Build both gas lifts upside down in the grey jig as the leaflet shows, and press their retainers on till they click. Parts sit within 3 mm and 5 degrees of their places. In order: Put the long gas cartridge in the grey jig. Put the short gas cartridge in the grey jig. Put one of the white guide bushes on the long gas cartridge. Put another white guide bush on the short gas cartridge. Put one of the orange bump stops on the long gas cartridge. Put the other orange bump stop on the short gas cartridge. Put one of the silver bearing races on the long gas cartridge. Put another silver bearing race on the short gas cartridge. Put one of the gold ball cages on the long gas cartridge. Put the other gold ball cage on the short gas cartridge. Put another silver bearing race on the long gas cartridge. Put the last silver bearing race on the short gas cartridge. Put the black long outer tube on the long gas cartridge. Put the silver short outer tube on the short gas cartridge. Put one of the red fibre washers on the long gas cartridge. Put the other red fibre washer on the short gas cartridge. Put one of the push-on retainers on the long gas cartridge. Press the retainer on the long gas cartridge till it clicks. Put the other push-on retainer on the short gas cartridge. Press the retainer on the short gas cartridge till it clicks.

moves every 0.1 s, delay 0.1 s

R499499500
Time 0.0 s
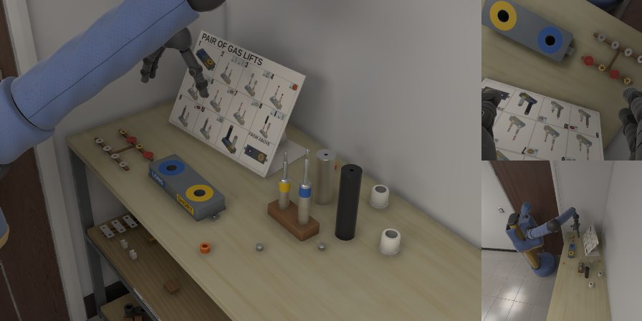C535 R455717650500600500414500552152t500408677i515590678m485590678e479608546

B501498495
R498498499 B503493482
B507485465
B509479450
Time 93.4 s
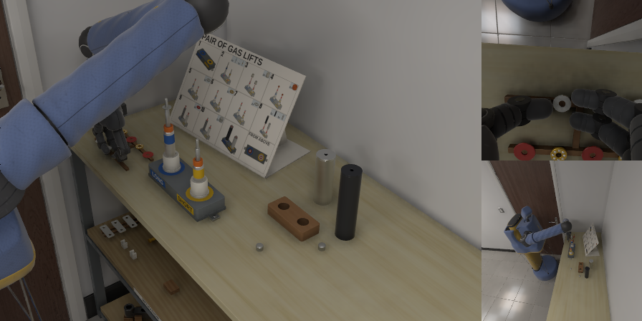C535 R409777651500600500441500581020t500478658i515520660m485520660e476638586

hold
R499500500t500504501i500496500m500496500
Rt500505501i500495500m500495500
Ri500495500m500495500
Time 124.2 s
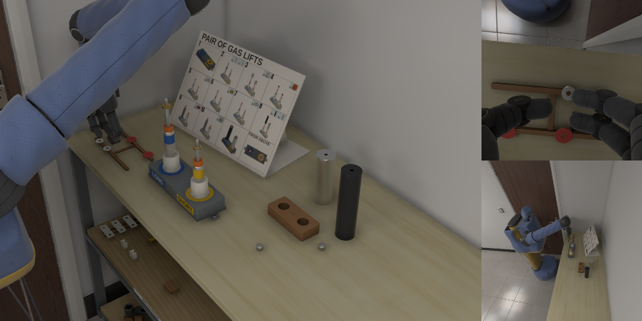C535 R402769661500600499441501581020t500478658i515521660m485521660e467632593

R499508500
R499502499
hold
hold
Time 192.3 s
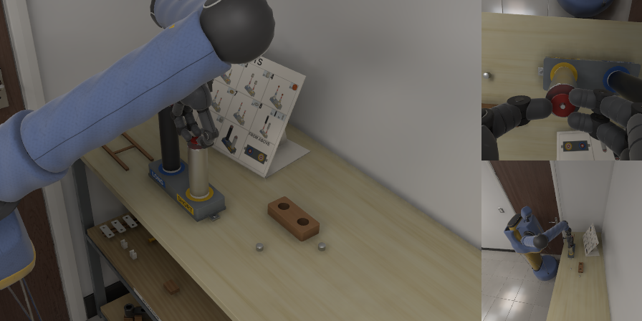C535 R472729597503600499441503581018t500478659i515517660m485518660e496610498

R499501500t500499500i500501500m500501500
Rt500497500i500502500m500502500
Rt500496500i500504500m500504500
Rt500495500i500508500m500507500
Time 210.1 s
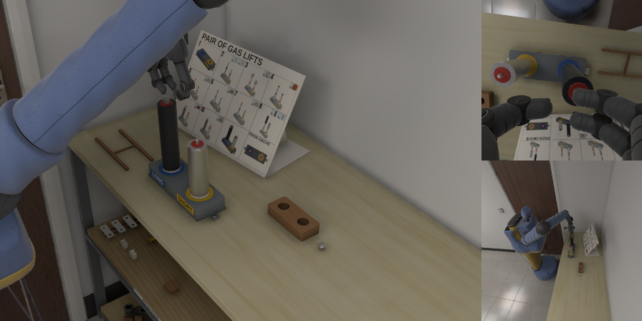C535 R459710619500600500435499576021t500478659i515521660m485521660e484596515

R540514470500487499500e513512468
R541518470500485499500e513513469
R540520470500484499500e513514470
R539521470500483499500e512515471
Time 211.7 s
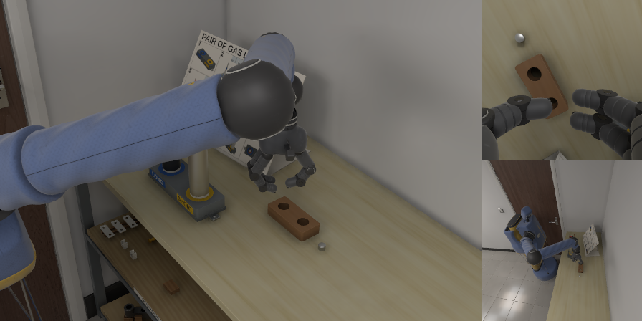C535 R527749570499600501401499484021t500478659i515521660m485521660e503629469

R537526472500484499500e509533481
R538528472500486499500e506526485
R535528474500487498500e506526488
R528528481500489498500e508531491
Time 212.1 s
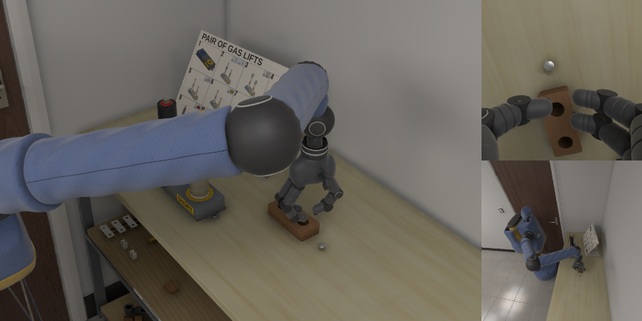C535 R543761558499600500407499463021t500478659i515521660m485521660e506641462

R519526488500493499500
R510522494500496499500
R502515499
R498507501
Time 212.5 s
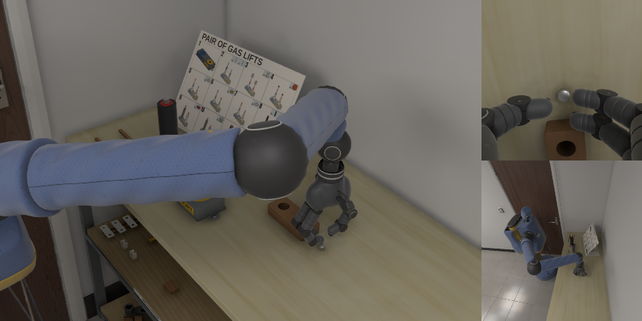C535 R548771555499600500410499456021t500478659i515521660m485521660e508648461

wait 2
R499498500
hold
R499498500
R499497500
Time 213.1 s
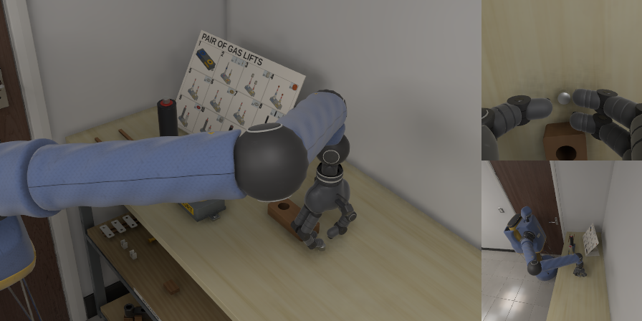C535 R548772555500600500410500456021t500478659i515521660m485521660e508649461

hold
hold
hold
R499507500e503511501
R500515500e506523501
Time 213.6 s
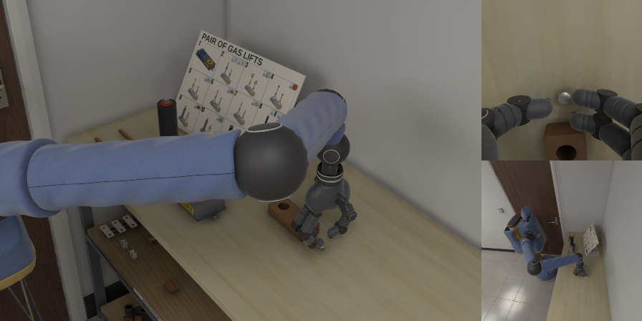C535 R548772555500600500410500456021t500478659i515521660m485521660e508650461

R500517499
R499511500
hold
R498499501
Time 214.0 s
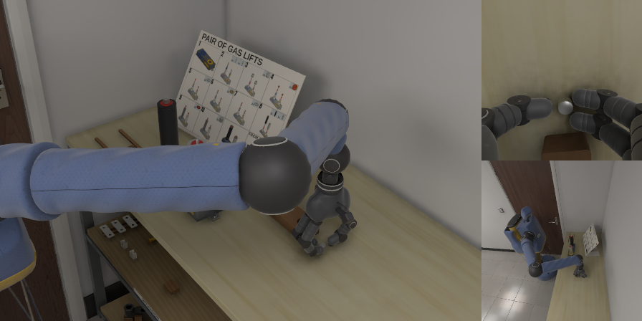C535 R549778554500600500410500456021t500478659i515521660m485521660e509655461

hold
R499499500t500504500i500495500m500496500
Rt500505500m500495500
Ri500495500
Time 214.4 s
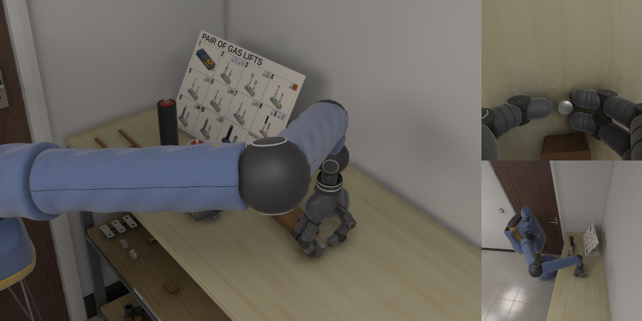C535 R549778555500600500410500456017t500479659i515519660m485519660e509655460

Rt500504500i500495500m500495500
Rt500503500i500495500m500495500
Rt500503500i500495500
Rt500499499i500499499m500499500
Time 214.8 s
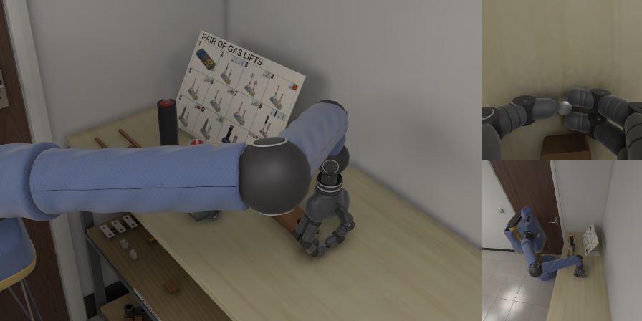C535 R549778555500600500410500456008t500484659i515514661m485514660e509655460

Rt500501498i500499498m500499499
Rt500503497i500498498m500498498
Rt500504498
Ri500497499m500498499
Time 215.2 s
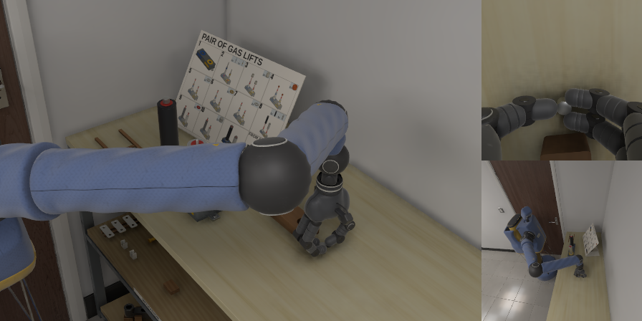C535 R549778554500600500410500456006t500484658i515513659m485513659e509655460

Rt500503499
Rm500497499
Rt500503499
hold
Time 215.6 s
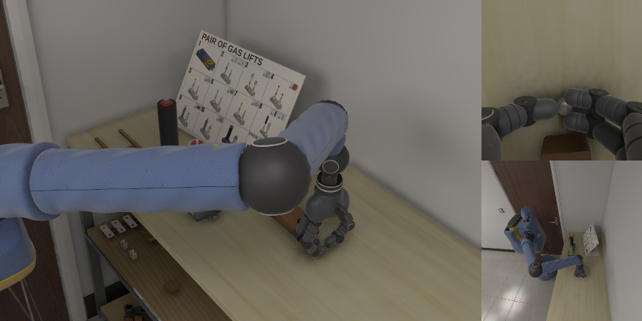C535 R549778554500600500410500456005t500485658i515512659m485513659e509655460

R499497500
R498490500
R497482501500501500500
R493472504500505500500
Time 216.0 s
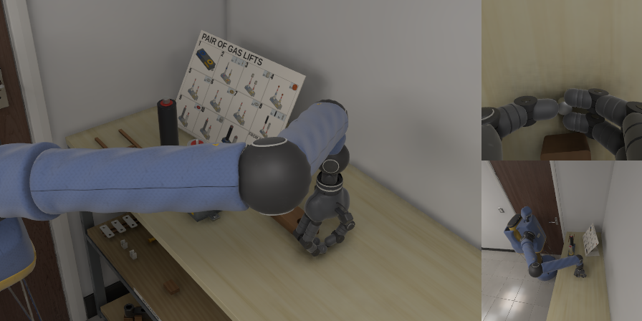C535 R548776554500600500410500456005t500485658i515512659m485513659e509654460

R487465507499509500500
R477461512499513500500
R469461517500516500500e497484505
R465466520500518500500
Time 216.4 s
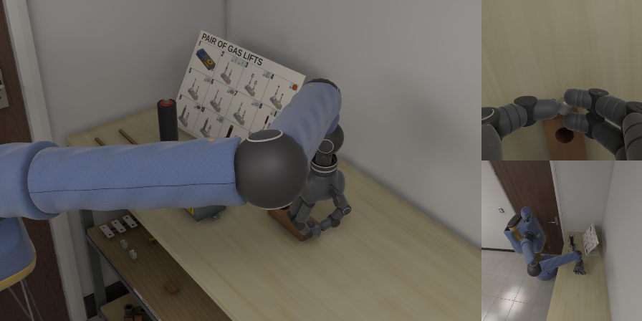C535 R542762558500600500405500470005t500485658i515512659m485513659e507648459

R464471522500519501500
R464475522499519501500e500487515
R465477521499519501500e496475516
R466478520500519501500e495475516
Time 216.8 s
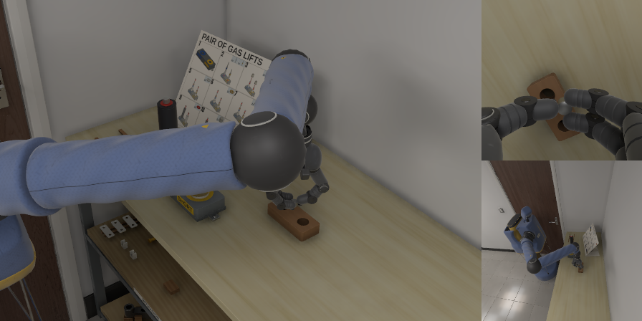C535 R528751567501600500400501497005t500485658i515512659m485513659e506640465

R466478519500519501500
R466479519500519501500e498486514
R467479518500519501500e494477516
R466478518500518501500e493476516
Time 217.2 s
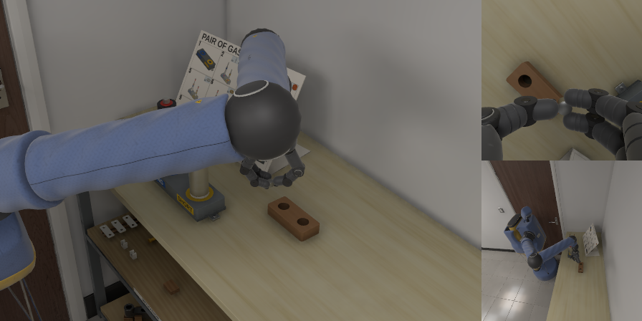C535 R514743575501600500403501524005t500485658i515512659m485513659e504631471

R466478518500518501500e495483515
R465479518500519501500e497488515
R464478518500519500500e493480517
R463477519500519500500e488472519
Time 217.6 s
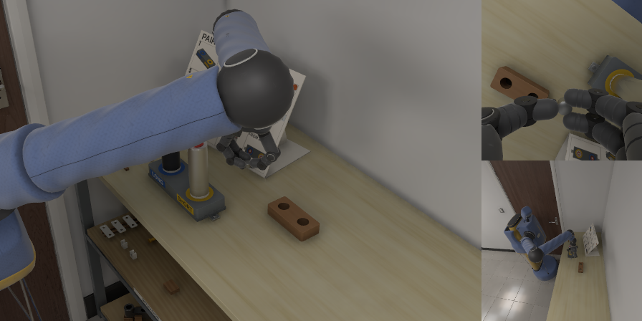C535 R500734583500600500413500550005t500485658i515512659m485513659e501622479

R461476520500519501500e489476519
R458475521500519501500e492483520
R458475521500518501500e494486521
R463478520500514501500e494487520
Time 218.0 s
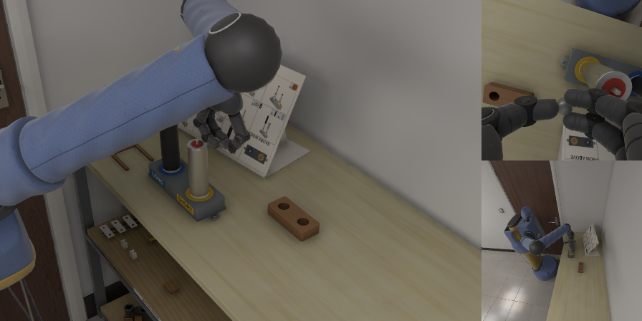C535 R484724591501600500430501571005t500485658i515512659m485513659e497612488

R468482517500511501500e495490517
R479491511500507501500
R489498505
R496501502500501501500i500498500m500496498
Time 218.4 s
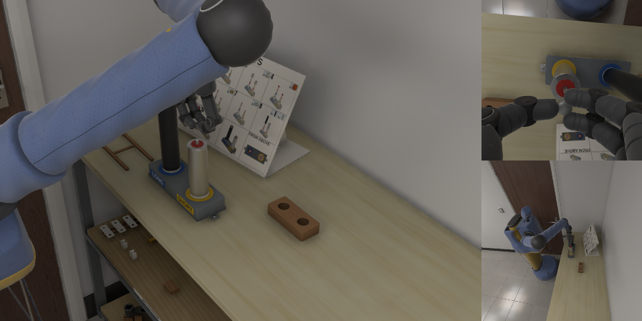C535 R473719597500600500441501581005t500485658i515512659m485513659e495609494

R498499501
Rm500497499
Rt500502500
R498499500
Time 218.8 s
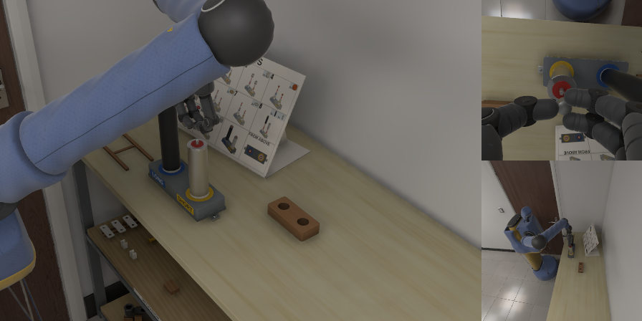C535 R473719598500600500441500581005t500485658i515512660m485512659e495609494

R499503499500500499500t500502499
R499506498500500498500t500503499
R499509498500500497500
R499511499
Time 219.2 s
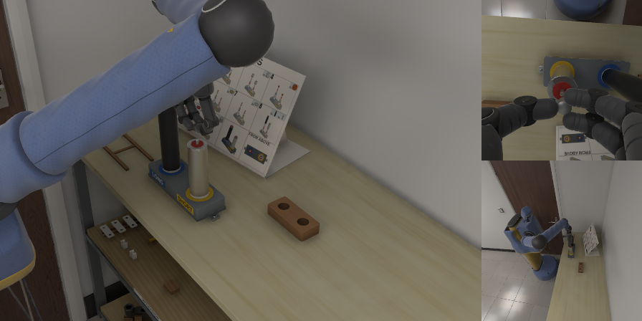C535 R473721597501600500441501581005t500484659i515512660m485512660e496610495

R498512499
R498511500
R499508500
R499506500e502503501
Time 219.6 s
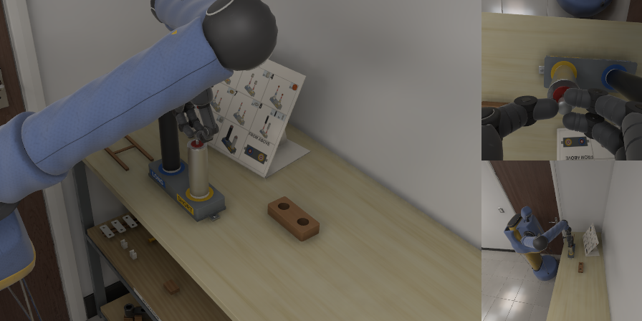C535 R473726597503600500441502581005t500485659i515512660m485512660e497612496

R498505500
R498504500m500498499
R499503500t500501500i500499500m500499500
Rt500499500i500501500m500501500
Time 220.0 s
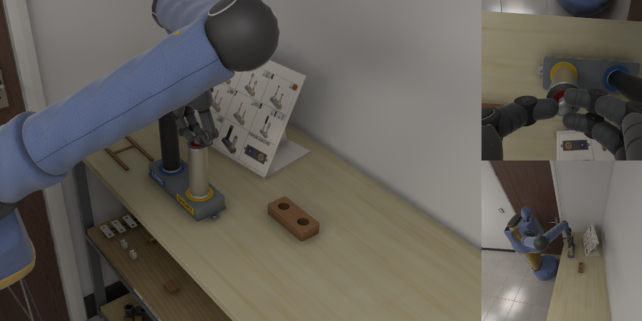C535 R473729597503600500441502581005t500485659i515512660m485512660e498613497

Rt500498500i500502500m500502500
Rt500496500i500504500m500504500
Rt500495500i500505500m500505500
Rt500495500i500509500m500508500
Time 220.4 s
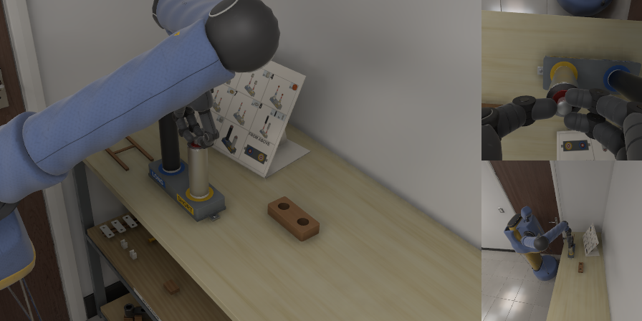C535 R473729597503600500441502581011t500482659i515514660m485515660e498613497

Ri500506500m500505500
hold
hold
hold
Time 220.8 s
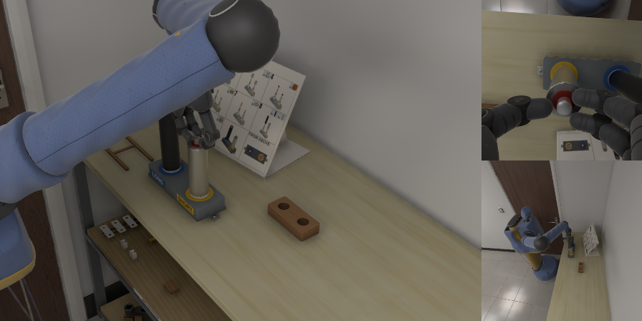C535 R473729597503600500441502581021t500478658i515521660m485521660e498613497

Rt500500499
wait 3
R498490501
R497483502
R493485507500500501500
R490494512
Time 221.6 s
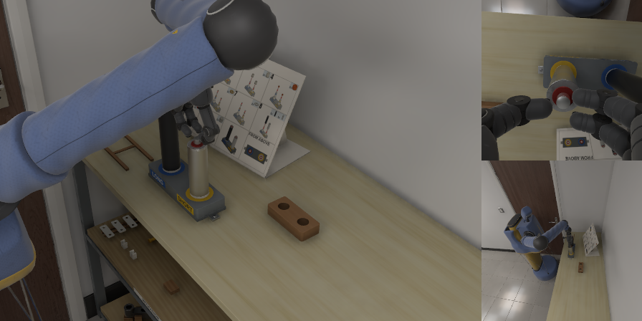C535 R472725598502600500441501581021t500478658i515521660m485521660e496611497

R490500513500500501500
R492503510500500501500
R495504504e501503503
R497506501e502503500
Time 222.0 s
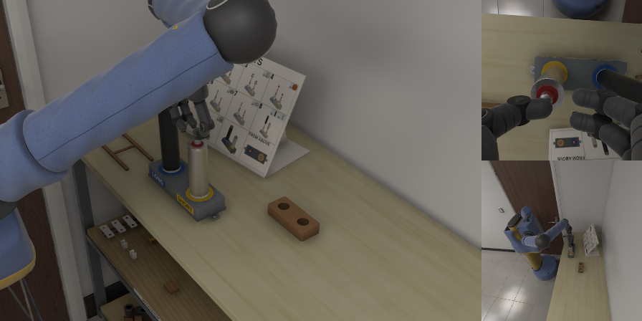C535 R469726602501600500441501581021t500478658i515521660m485521660e497611501

R498506500
R498507500t500499501
R499509500500500501500t500499502
R499510500t500498504
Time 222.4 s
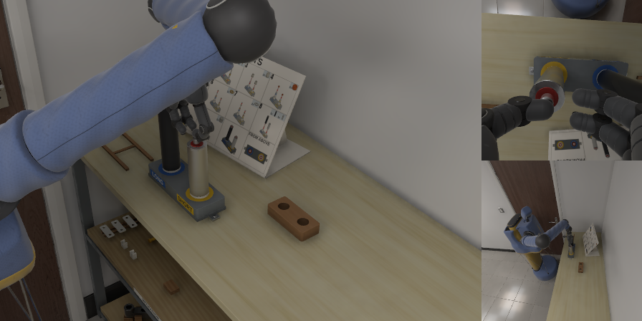C535 R469728602501600499441501581018t500480655i515521660m485521660e497612502

R499509500t500496506
hold
Rt500493508
Rt500492509
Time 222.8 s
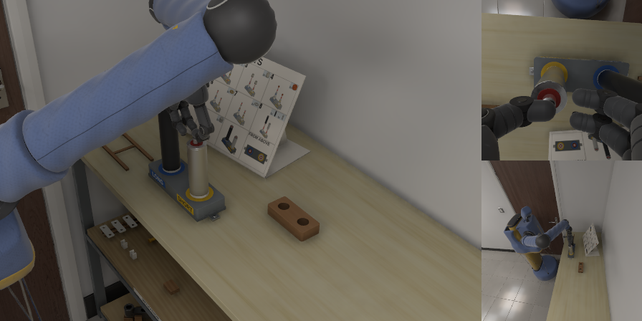C535 R469728602501600499441501581017t500482654i515521660m485521660e497612502

R498507500t500492507
R498503500t500496505i500498499m500499500
R499499500t500499503i500497498m500497499
R499494500t500501502i500496498m500496498
R500490499t500498503i500501500m500501500
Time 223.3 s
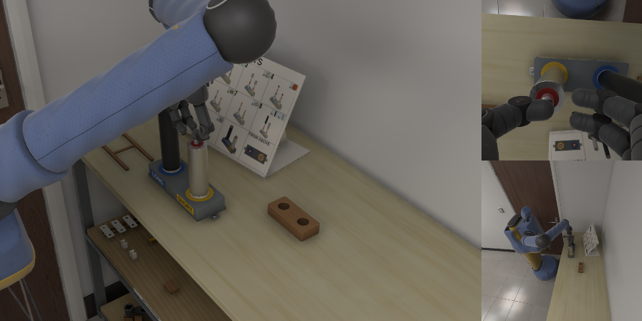C535 R469727602500600499441501581017t500480656i515519659m485519659e497612502

R503491493i500502501m500502501
R507495488e501501482
R507500487i500501501
R505502491
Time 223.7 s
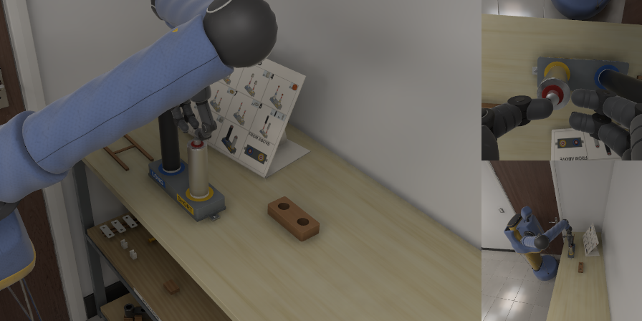C535 R472725598500600500441500581020t500478658i515520660m485520660e497611496

R502506496
R500509499
R498511500
R498510500
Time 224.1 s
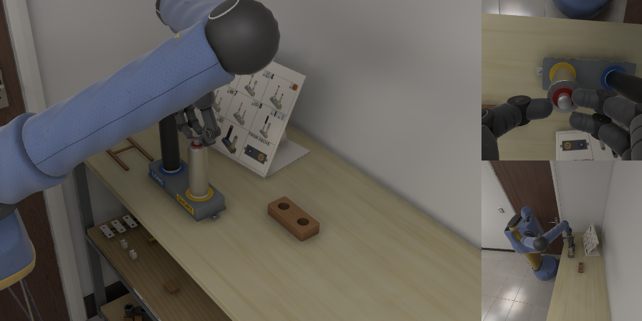C535 R473728597500600500441500581020t500478659i515521660m485520660e498614496

hold
R499501500
hold
Rt500505500i500495500m500495500
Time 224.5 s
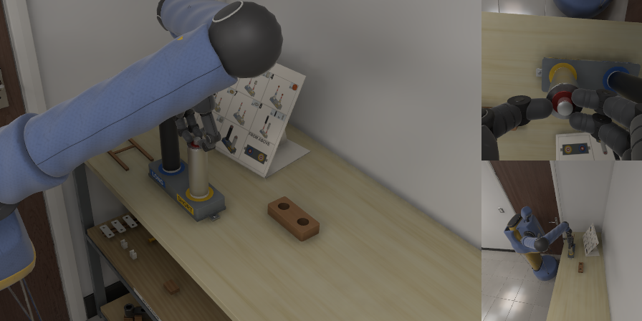C535 R473731597500600500441500581020t500478659i515521660m485520660e499615496

hold
Rt500505500i500495500m500495500
Rt500503500i500495500m500495500
Rt500503500i500500499m500495500
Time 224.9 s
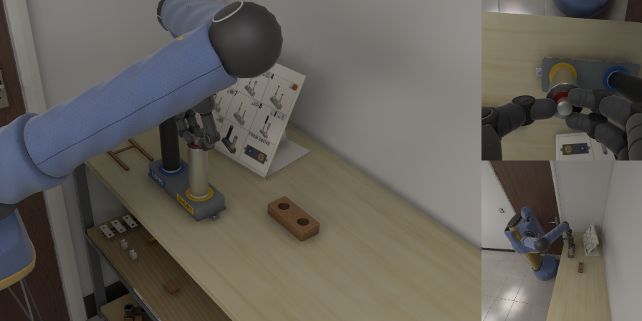C535 R473731597500600500441500581009t500483659i515516660m485515660e499615496

Rt500498500i500501500m500495500
Rm500495500
Rm500495500
Rt500503499i500498499m500500499
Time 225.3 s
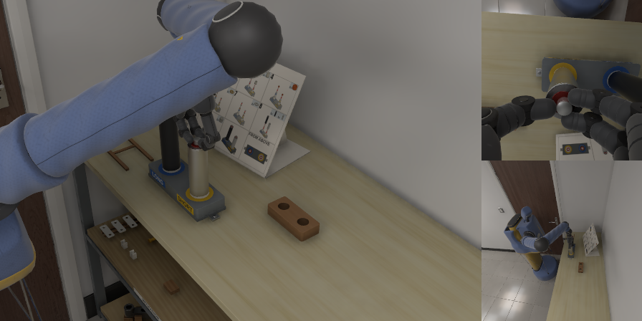C535 R473731597500600500441500581008t500482659i515516660m485509660e499615496

Rt500505498i500497498m500500498
Rt500504499i500498499m500501499
R498497500i500498499m500499499
R498496500t500502499i500497499
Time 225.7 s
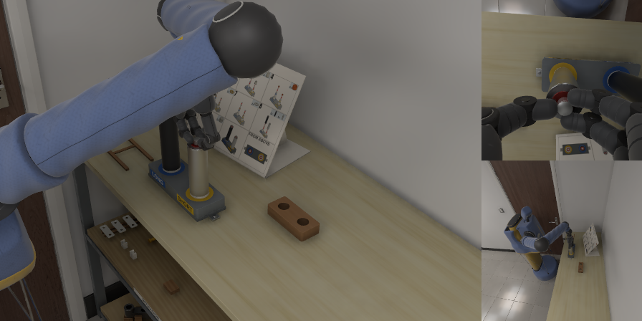C535 R473731597500600500441500581006t500484658i515516660m485510659e499615496

R498495500t500503499m500498499
hold
Rt500503498i500497499
Rt500504498m500497499
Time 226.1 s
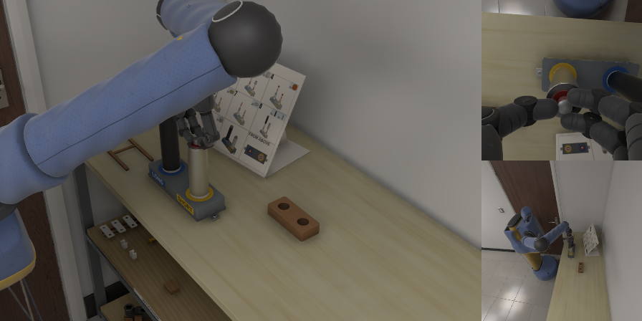C535 R473730597500600500441500581005t500484659i515515660m485509660e499615496

hold
Ri500496499m500496499
Ri500495498
Rt500505498
Rt500502499i500498499m500498499
Rt500500499i500501500m500501500
Rt500498500i500502500m500502500
Rt500497500i500503500m500503500
Rt500496500i500504500m500504500
Rt500493500i500508500m500512500
Ri500506500m500514500
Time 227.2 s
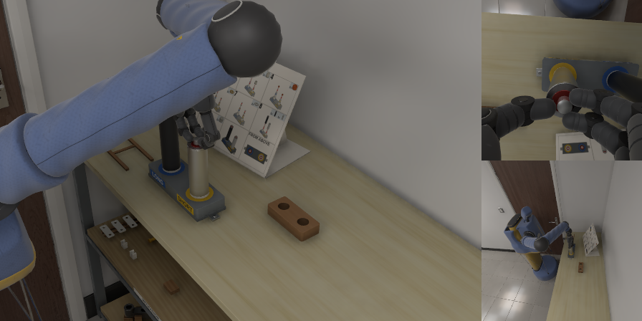C535 R473730597500600500441500581015t500480659i515520660m485515660e498614496

Ri500503500m500509500
Rm500503500
hold
R499492500t500493500i500506500m500506500
R499481500t500486503i500515505m500515505e495492494
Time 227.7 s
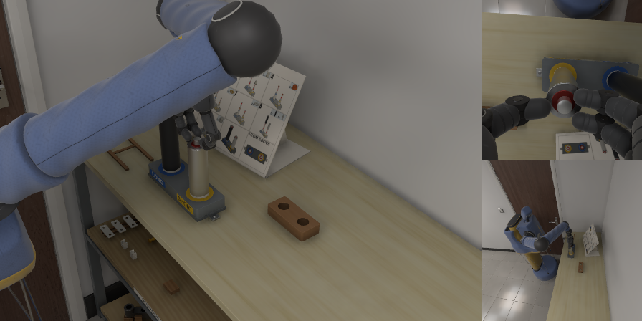C535 R473729597500600500441500581025t500476659i515523660m485523660e498614495

R498469500t500484511i500518514m500517515e491486491
R495460499t500485515i500513513e486479489
R490458495i500507508m500506508e478468486
R484458490i500504504m500505504e476467483
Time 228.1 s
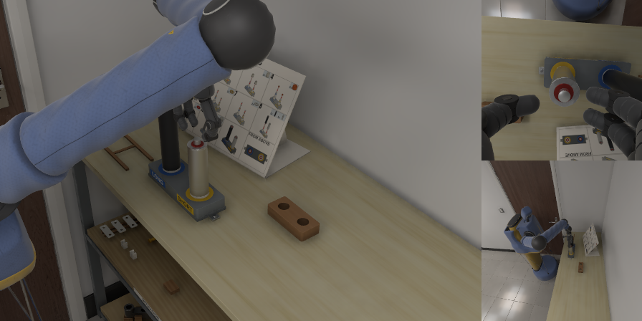C535 R472717596500600500441500581062t500457672i515542674m485542674e492604491

R479462485e481476480
R475467482e486485479
R476473483e489490481
R479478486t500499500e491493485
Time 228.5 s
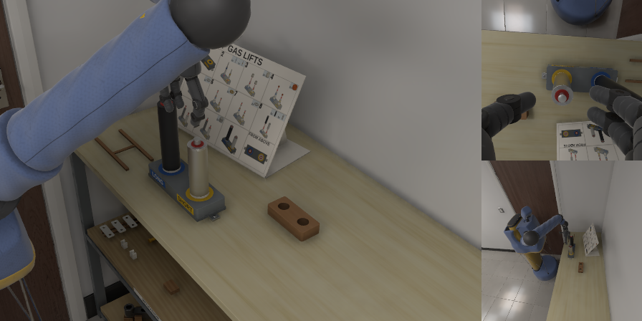C535 R463702590500600500441500581069t500455675i515545676m485546677e484596483

R485485491
R492493496
Rt500499500
hold
